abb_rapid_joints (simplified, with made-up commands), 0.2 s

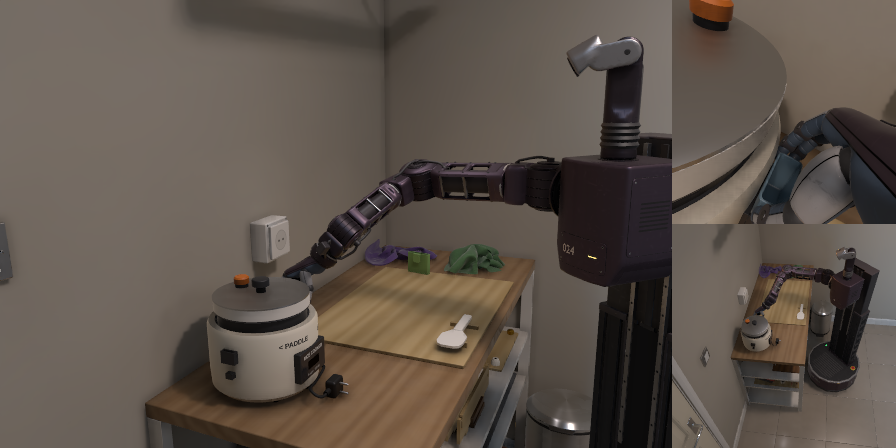R joints 91 60 -110 89 -131 49 -77, 598 -343 126, 25 25 -94, 70 -72 0, 41, tips 13 11 104, 20 64 105, 6 64 105, -9 36 47, -19 35 42. Torso joints 691. Base. Camera 885 843 588, -31 -93 -22, -95 32 -3
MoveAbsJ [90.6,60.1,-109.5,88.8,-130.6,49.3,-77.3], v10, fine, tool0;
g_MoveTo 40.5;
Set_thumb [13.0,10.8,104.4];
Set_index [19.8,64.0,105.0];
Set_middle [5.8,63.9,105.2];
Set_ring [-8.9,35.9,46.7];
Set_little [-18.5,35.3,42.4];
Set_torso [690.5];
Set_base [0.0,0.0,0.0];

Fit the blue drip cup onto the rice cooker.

MoveAbsJ [90.6,60.1,-109.5,88.8,-130.6,49.3,-77.2], v10, fine, tool0;
g_MoveTo 42.7;
Set_thumb [13.0,8.7,104.4];
Set_index [19.8,66.0,105.1];
Set_middle [5.7,65.9,105.2];
Set_ring [-9.1,36.1,46.4];
Set_little [-18.2,35.3,42.4];
Set_base [0.1,-0.2,0.0];
